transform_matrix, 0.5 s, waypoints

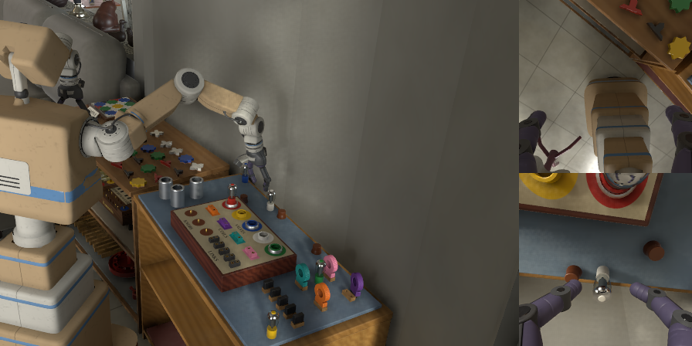R 403 -635 132, 17 -14 -98, 67 74 1, 52, tips 0 -34 146, 0 35 146. L 404 69 255, 0 0 -100, 0 -100 0, 126, tips 0 75 146, 0 -74 147. Base. Camera -1322 -980 1079, 87 18 -46, 23 -97 6
right matrix: -0.722 0.672 0.166 0.403 0.658 0.740 -0.138 -0.635 -0.215 0.009 -0.977 0.132; gripper: 0.052; thumb: 0.000 -0.034 0.146; index: 0.000 0.035 0.146
left matrix: 1.000 0.000 -0.001 0.404 0.000 -1.000 0.001 0.069 -0.001 -0.001 -1.000 0.255; gripper: 0.126; thumb: 0.000 0.075 0.146; index: 0.000 -0.074 0.147
base: 0.000 0.000 0.000

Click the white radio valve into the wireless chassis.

right matrix: -0.666 0.729 0.155 0.439 0.712 0.684 -0.159 -0.672 -0.222 0.004 -0.975 0.116; thumb: 0.000 -0.034 0.145; index: 0.000 0.034 0.146
left matrix: 1.000 0.000 -0.002 0.404 0.000 -1.000 0.003 0.069 -0.002 -0.003 -1.000 0.254
